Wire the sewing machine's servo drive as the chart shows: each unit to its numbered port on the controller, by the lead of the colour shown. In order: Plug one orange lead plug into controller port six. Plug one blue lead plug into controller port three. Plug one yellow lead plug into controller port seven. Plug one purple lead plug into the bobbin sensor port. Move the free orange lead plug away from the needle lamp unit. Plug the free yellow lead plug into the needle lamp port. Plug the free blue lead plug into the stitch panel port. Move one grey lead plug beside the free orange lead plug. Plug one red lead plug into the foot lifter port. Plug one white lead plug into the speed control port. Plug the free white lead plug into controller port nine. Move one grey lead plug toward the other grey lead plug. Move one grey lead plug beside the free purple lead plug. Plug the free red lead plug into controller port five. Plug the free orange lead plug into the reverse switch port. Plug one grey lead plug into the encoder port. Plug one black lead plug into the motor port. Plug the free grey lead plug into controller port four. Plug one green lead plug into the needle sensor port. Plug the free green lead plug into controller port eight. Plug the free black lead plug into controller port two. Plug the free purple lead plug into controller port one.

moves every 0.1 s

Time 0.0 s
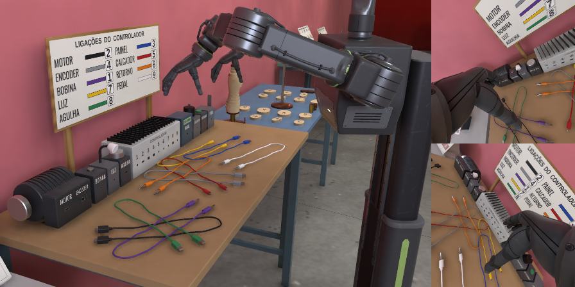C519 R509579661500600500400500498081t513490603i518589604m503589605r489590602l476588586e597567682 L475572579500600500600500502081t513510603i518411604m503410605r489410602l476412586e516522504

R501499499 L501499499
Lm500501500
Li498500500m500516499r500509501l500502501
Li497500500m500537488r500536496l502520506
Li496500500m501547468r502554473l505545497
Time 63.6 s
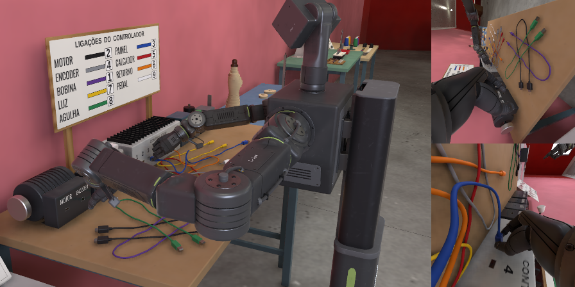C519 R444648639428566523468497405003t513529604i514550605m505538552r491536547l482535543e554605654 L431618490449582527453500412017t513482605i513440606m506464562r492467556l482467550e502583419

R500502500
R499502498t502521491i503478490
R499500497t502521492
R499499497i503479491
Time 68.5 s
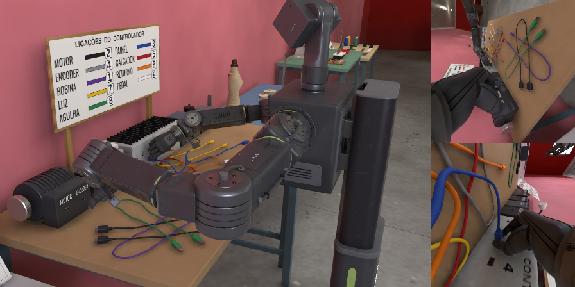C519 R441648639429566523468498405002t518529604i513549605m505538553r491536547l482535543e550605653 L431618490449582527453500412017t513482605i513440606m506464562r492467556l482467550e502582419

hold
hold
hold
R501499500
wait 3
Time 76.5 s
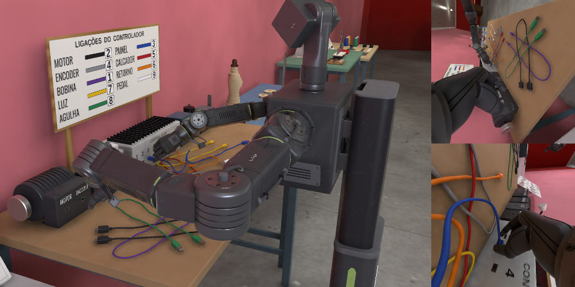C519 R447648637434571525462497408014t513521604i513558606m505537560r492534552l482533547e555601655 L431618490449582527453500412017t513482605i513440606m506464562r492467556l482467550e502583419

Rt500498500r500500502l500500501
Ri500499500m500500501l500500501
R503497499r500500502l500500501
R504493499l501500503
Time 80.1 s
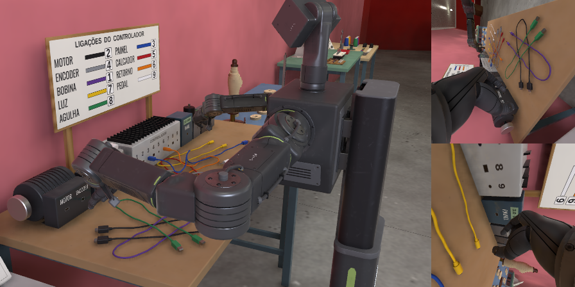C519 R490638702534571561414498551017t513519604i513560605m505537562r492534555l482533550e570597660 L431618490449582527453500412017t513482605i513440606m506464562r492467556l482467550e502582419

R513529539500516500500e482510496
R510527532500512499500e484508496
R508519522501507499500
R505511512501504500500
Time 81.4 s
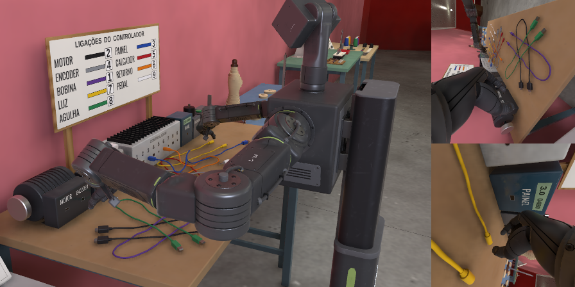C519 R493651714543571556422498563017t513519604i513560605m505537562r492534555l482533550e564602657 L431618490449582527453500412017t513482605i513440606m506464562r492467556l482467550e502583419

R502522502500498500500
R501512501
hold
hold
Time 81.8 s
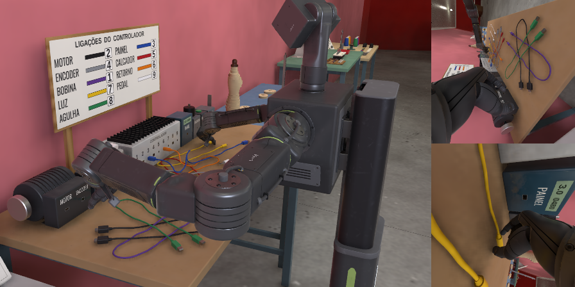C519 R494658715542571556421499561017t512519604i513560605m505537562r492534555l482533550e563604656 L431618490449582527453500412017t513482605i513440606m506464562r492467556l482467550e502583419

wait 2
Rt501500500
Rt501503500i500498500
Rt501505500i500496500
Ri500496500
R501500500t501505500i500496500
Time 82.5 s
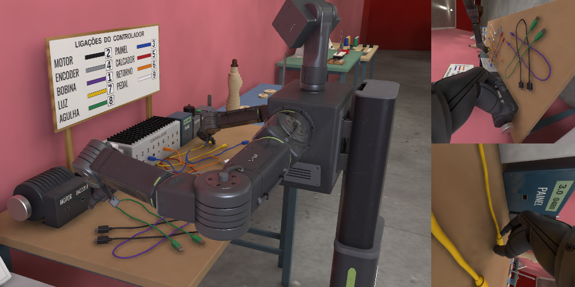C519 R494658715542571556421499561012t512522604i513556605m505537562r492534555l482533550e563604656 L431618490449582527453500412017t513482605i513440606m506464562r492467556l482467550e502583419

Rt501504500i500496500
Rt501504500i500495500
Rt501504500
Rt501505500i501495500
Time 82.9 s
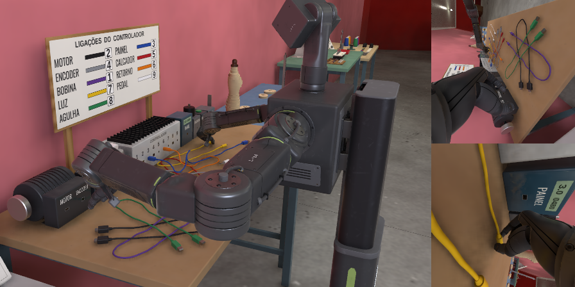C519 R494658715542571556421499561006t512526605i513552606m505537562r492534555l482533550e563604656 L431618490449582527453500412017t513482605i513440606m506464562r492467556l482467550e502583419

Rt501505500i501495500
Rt501505500i501494500
Rt500502499i500497499
Rt501507498i501492497m500500499l501500499
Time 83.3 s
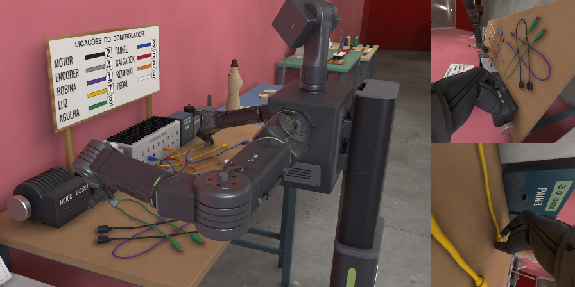C519 R494658715542571557421499561003t512528605i513551606m505537562r492534555l482533550e563604656 L431618490449582527453500412017t513482605i513440606m506464562r492467556l482467550e502583419

R502501500t501512495i502486494m500500497r500500498l501500498
Rt502515495i503484494
Rm500500497r500500497l501500498
R501499500m500500497l500500498
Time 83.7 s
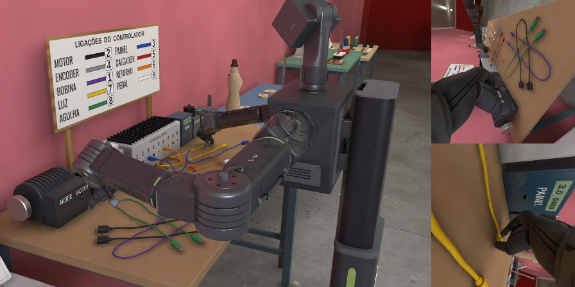C519 R494658715542571557421498561001t512530604i513550605m505537559r492534553l483533548e563604656 L431618490449582527453500412017t513482605i513440606m506464562r492467556l482467550e502583419

R501497500t502514495r500500498l500500498
R502490499m500500497r500500498l500500498
R504482499t502512496i502486495r500500498l500500498
R507471497t501507498i501491497m500500498r500500498
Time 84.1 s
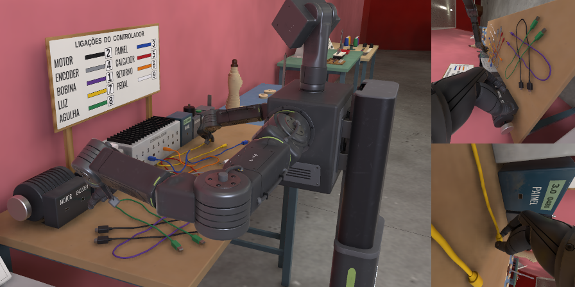C519 R494654715542571557421499561001t512530604i514550606m506537556r492534550l482533546e564603657 L431618490449582527453500412017t513482605i513440606m506464562r492467556l482467550e502583419

R510461495t501506498i501493498m500500498l500500498
R512458495t501507498i501492498r499501499l500501499
R512462496t501509497i501490497m500501499l500501499
R509473497t501511497i501489496m500501499r500501499l500501499
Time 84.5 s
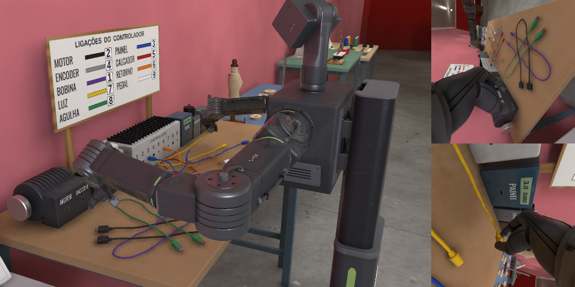C519 R498642714542571557421498561002t512529604i513550606m506537554r491534549l482534544e570598659 L431618490449582527453500412017t513482605i513440606m506464562r492467556l482467550e502583419

R506485498t502512496i502487495r500501499
R503493499t502511497i502489496m500500499l500501499
Rt501507498i501494498r500501499
Rm500500501
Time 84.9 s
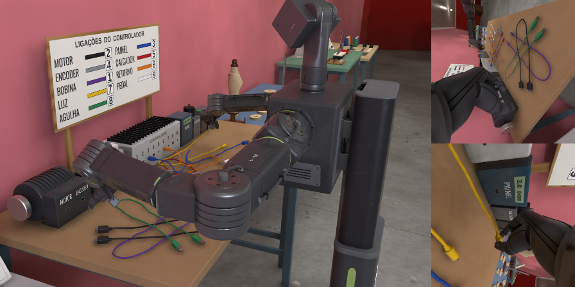C519 R499639713542571556421499561002t513529605i514550606m506538553r492535548l482535543e572597660 L431618490449582527453500412017t513482605i513440606m506464562r492467556l482467550e502583419

Rl500500501
Ri501493498r500500501
hold
hold
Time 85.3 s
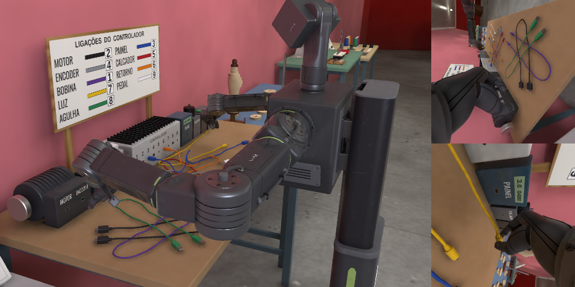C519 R499639713542571556421499561003t513529604i514550606m506538554r492535548l482535544e572597660 L431618490449582527453500412017t513482605i513440606m506464562r492467556l482467550e502583419

R499499495500497500500t501509497i501491497
R498499490500492500500t501510497i501489497r500500499l501500499
R496499483500486500500i501489496m500500499
R494499478500481500500l500500499
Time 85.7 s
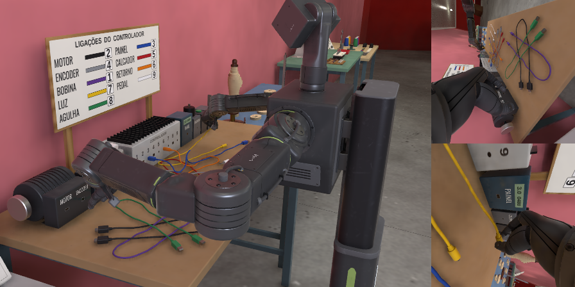C519 R497639710537571560415499553002t512529604i513550606m506538554r492535548l482535543e574596660 L431618490449582527453500412017t513482605i513440606m506464562r492467556l482467550e502583419

R493499474500478500500t502510497r499501499
R493499472500476500500t502513496i502488496
R493499471500475500500t502515495i503485495
R492499472499475500500t502518493i503483493
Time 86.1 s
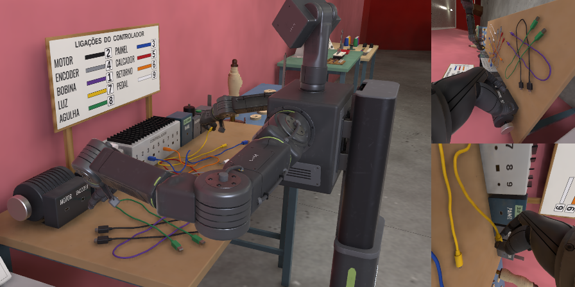C519 R494639702522570568405499532002t513529604i514550606m506538553r491536547l481535543e581594660 L431618490449582527453500412017t513482605i513440606m506464562r492467556l482467550e502583419

R492499472499475500500t502519492i503481492m500500499
R492499472499476500500t503521491i503479490
R493499472499476501500t503522491i504478490
R492499472499475501500
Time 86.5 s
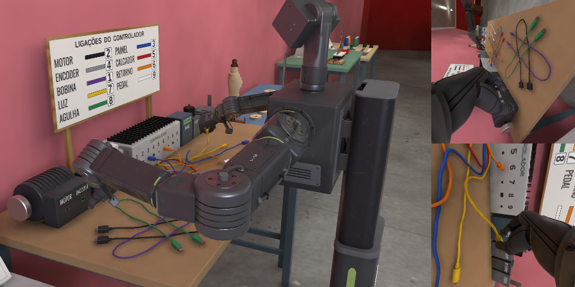C519 R490639692500571571400499501001t511530604i514549606m506538552r491536547l481535543e586591660 L431618490449582527453500412017t513482605i513440606m506464562r492467556l482467550e502583419

R492499473500475501500t505522491
R492499473500475500500
R493499474500475500500
R492498474499475500500
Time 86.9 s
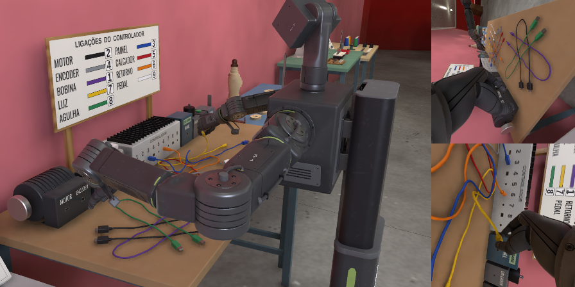C519 R487639684483571569403499476001t512530604i513549605m506538552r491536547l481535543e590589660 L431618490449582527453500412017t513482605i513440606m506464562r492467556l482467550e502583419

R492498474499475501500
R492498474499475501500
R492499474500475501500
R492499474500475500500
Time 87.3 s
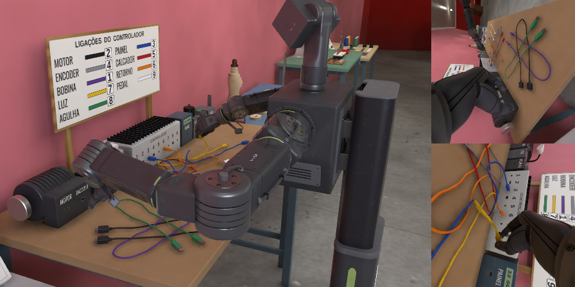C519 R484638674462571560415499447001t512530604i513549605m506538552r491536547l481535543e591587660 L431618490449582527453500412017t513482605i513440606m506464562r492467556l482467550e502583419

R491499474500476500500
R491498474499476500500
R491498474499476501500e491498502
R491498474499475501500
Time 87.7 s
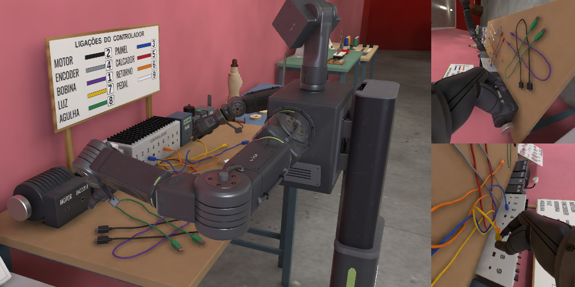C519 R480638666448571547433499426001t513530604i513549605m506538552r491536547l481535543e589587660 L431618490449582527453500412017t513482605i513440606m506464562r492467556l482467550e502583419

R491498474500475501500
R490498476500475501500
R487502483500478500500
R484507495500482500500
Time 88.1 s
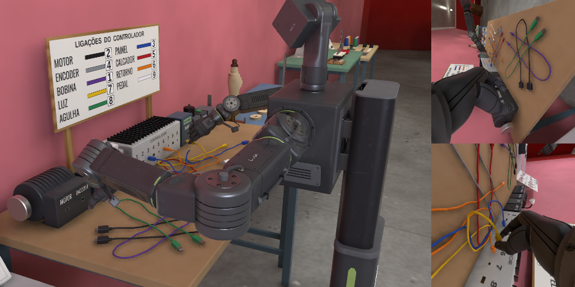C519 R476638658437571532455499411001t513530604i513549605m506538552r491536547l481535543e585588661 L431618490449582527453500412017t513482605i513440606m506464562r492467556l482467550e502582419

R479514511499488500500
R477519525
R479519527
R484515523
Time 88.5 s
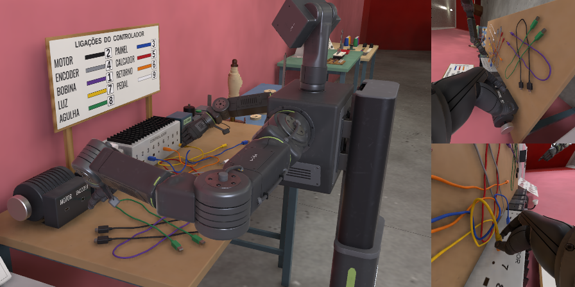C519 R469644665435571525462498408001t513530604i513549605m506538552r491536547l481535543e575595660 L431618490449582527453500412017t513482605i513440606m506464562r492467556l482467550e502583419

R491509515
R496505509501501501500
R499502504t502519492i503482492
R500501502t501513496i502488496
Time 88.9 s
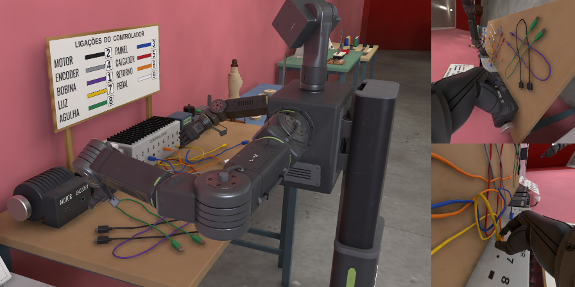C519 R467646668434571526462498408001t512530604i519549606m506538552r491536547l481535543e572597660 L431618490449582527453500412017t513482605i513440606m506464562r492467556l482467550e502583419

Rt501510497i499490496
Rt505509497i495489496
Rt506510497i499490496
hold
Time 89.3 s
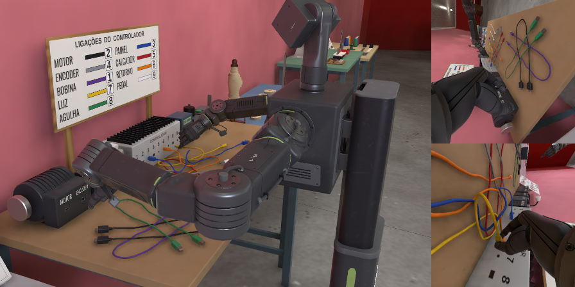C519 R467646668434571526461498408002t513529605i513549606m506538552r491536547l481535543e572597660 L431618490449582527453500412017t513482605i513440606m506464562r492467556l482467550e502583419

hold
hold
hold
Rt500512496i501491497
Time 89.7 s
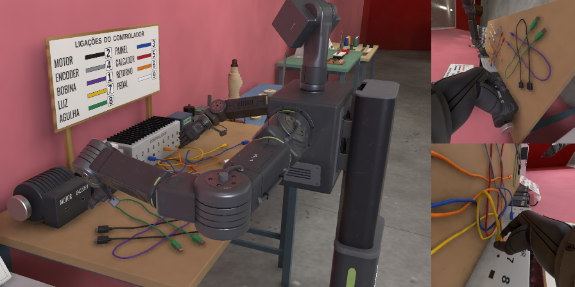C519 R467646668434571526461498408002t515529605i513549605m506538552r491536547l481535543e572597660 L431618490449582527453500412017t513482605i513440606m506464562r492467556l482467550e502583419

hold
hold
hold
hold
hold
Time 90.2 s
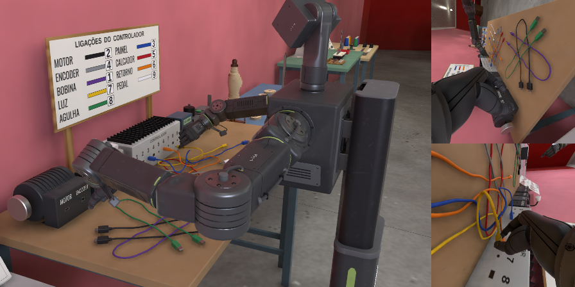C519 R467646668434571526461498408002t514529605i513549605m506538552r491536547l481535543e572597660 L431618490449582527453500412017t513482605i513440606m506464562r492467556l482467550e502583419

hold
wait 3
Rt500511497i502490497
hold
hold
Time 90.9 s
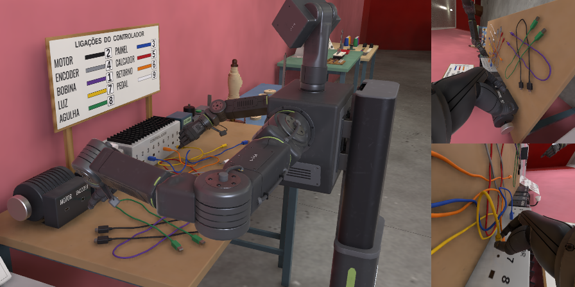C519 R467646668434571526461498408002t513529605i514549606m506538552r491536547l481535543e572597660 L431618490449582527453500412017t513482605i513440606m506464562r492467556l482467550e502583419

hold
R495501504501499501500
R490503508501498502500
R486504512501497503500
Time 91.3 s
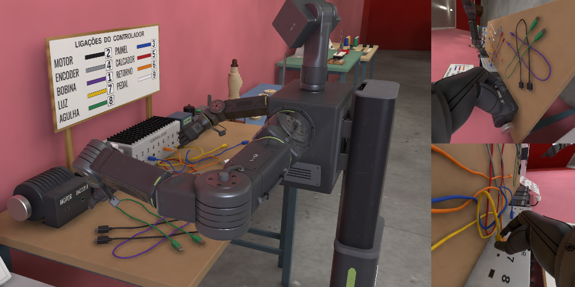C519 R465647669433570526462498407002t513529605i514550606m506538552r491536547l481535543e570598659 L431618490449582527453500412017t513482605i513440606m506464562r492467556l482467550e502583419

R486504512501497503500
R490503509501498503500
Rt500512496i501489496
R499500502t500511496i501490496
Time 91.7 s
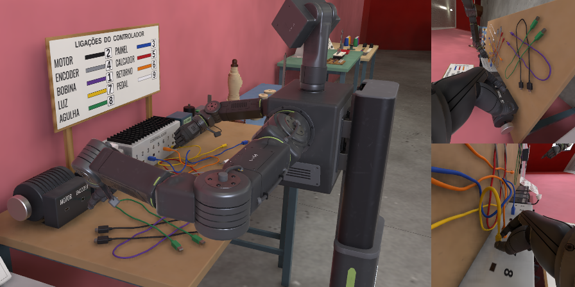C519 R461648672431568524465498406002t513529605i514549606m506538552r491536547l481535543e565601658 L431618490449582527453500412017t513482605i513440606m506464562r492467556l482467550e502583419

R500499501501500500500
Rt501511496
hold
hold
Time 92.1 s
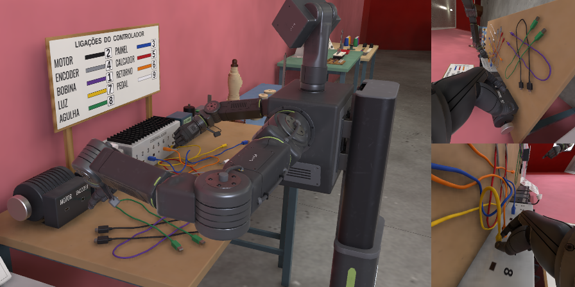C519 R461648673431568525465499406002t512529604i513549605m506538552r491536547l481535543e564601658 L431618490449582527453500412017t513482605i513440606m506464562r492467556l482467550e502583419

hold
hold
hold
hold
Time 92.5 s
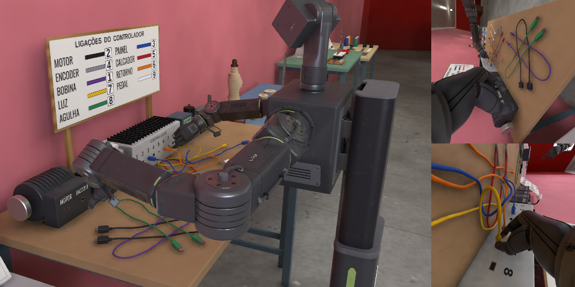C519 R461648673431568525465499406002t512529604i513549605m506538552r491536547l481535543e564601658 L431618490449582527453500412017t513482605i513440606m506464562r492467556l482467550e502583419

hold
hold
hold
hold
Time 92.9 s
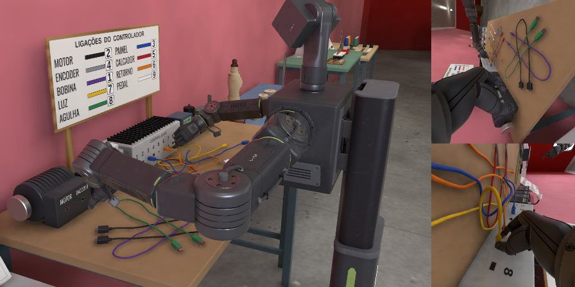C519 R461648673431568525465499406002t512529604i513549605m506538552r491536547l481535543e564601658 L431618490449582527453500412017t513482605i513440606m506464562r492467556l482467550e502583419

hold
R502498500
R502497502
R500497502
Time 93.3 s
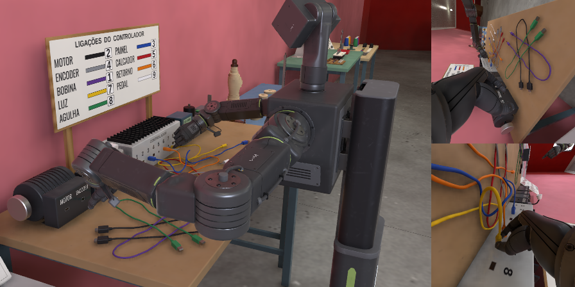C519 R461648673431568525465499406002t512529604i513549605m506538552r491536547l481535543e564601658 L431618490449582527453500412017t513482605i513440606m506464562r492467556l482467550e502583419

R498498503
R496499502
R496499502
Rt503511496
